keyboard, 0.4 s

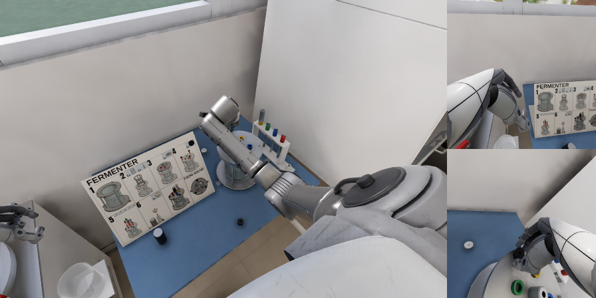R 23 647 682, 1 100 0, 27 0 96, 26, tips 15 29 134, 26 72 136, 6 71 135, -11 46 61. L -437 495 208, 40 82 41, 72 0 -70, 18, tips 16 -27 122, 18 -75 123, 7 -47 80, -11 -43 71. Base. Head -34 48. Camera 1617, 0 74 67, 100 0 0

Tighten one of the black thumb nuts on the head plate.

R> q46 thumb 1 5 0 index 0 -4 0 middle 1 -2 0 ring 0 -3 9 L> w1 x1
